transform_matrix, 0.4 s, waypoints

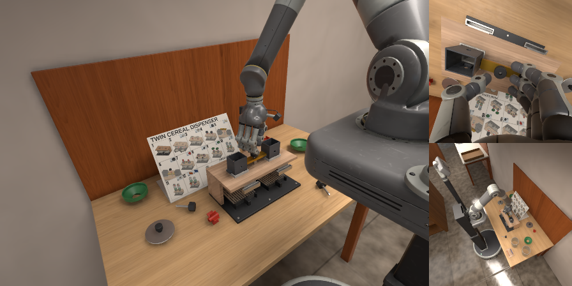R 490 0 234, 0 -1 -100, -28 96 -1, 38, tips 0 -31 176, 30 29 178, 0 30 178, -30 29 178. Base. Camera -93 524 678, 76 -44 -48, -54 -84 -8
matrix: -0.961 -0.277 0.003 0.490 -0.277 0.961 -0.006 0.000 -0.001 -0.006 -1.000 0.234; gripper: 0.038; thumb: 0.000 -0.031 0.176; index: 0.030 0.029 0.178; middle: 0.000 0.030 0.178; ring: -0.030 0.029 0.178
base: 0.000 0.000 0.000

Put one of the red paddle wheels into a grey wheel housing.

matrix: -0.411 -0.912 0.006 0.489 -0.912 0.411 -0.002 -0.001 -0.001 -0.007 -1.000 0.234; index: 0.030 0.030 0.178
